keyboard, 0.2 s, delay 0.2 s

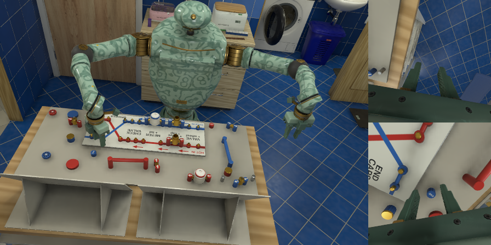R -260 959 868, 2 100 1, 69 -1 -73, 42. L 562 872 900, 1 100 1, 100 -1 8, 34. Base. Camera 1045, 7 68 73, 99 -11 0

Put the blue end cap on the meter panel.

R> a4 f4 s3 q1
